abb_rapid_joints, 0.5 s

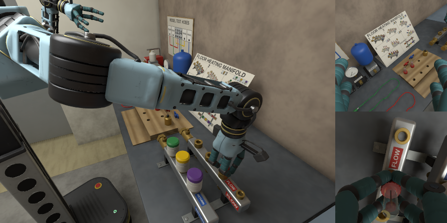R joints 31 89 -53 70 97 -70 166, 357 -635 107, 0 0 -100, -99 11 0, 0, tips 20 -7 129, 19 7 130, -19 7 129, -19 -7 129. L joints 25 40 14 143 -93 89 -102, 397 155 449, 54 -72 -44, -84 -49 -24, 112, tips 19 66 131, 19 -66 131, -19 -66 131, -19 66 131. Torso joints 765. Base. Camera 24 -773 514, 56 63 -54, 73 -68 -4
T_ROB_R: MoveAbsJ [31.1,88.5,-52.6,69.5,96.8,-69.5,165.7], vmax, fine, tool0;
T_ROB_R: g_MoveTo 0.0;
T_ROB_R: Set_thumb [19.5,-6.8,129.4];
T_ROB_R: Set_index [18.6,7.5,130.1];
T_ROB_R: Set_middle [-18.6,6.5,129.5];
T_ROB_R: Set_ring [-18.6,-7.0,129.3];
T_ROB_L: MoveAbsJ [25.3,39.8,14.4,142.5,-93.4,88.9,-102.3], vmax, fine, tool0;
T_ROB_L: g_MoveTo 111.7;
T_ROB_L: Set_thumb [18.6,66.1,131.0];
T_ROB_L: Set_index [18.6,-66.2,131.0];
T_ROB_L: Set_middle [-18.6,-66.2,131.0];
T_ROB_L: Set_ring [-18.6,66.1,131.0];
Set_torso [764.6];
Set_base [0.0,0.0,0.0];

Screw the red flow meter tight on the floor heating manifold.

T_ROB_R: MoveAbsJ [30.4,88.0,-51.5,68.9,96.5,-70.1,111.6], vmax, fine, tool0;
T_ROB_R: g_MoveTo 18.3;
T_ROB_R: Set_thumb [18.8,-16.8,131.5];
T_ROB_R: Set_index [18.6,17.7,131.2];
T_ROB_R: Set_middle [-18.6,17.9,131.5];
T_ROB_R: Set_ring [-18.6,-17.0,131.2];
T_ROB_L: MoveAbsJ [25.4,39.8,14.3,142.5,-93.5,88.9,-102.3], vmax, fine, tool0;
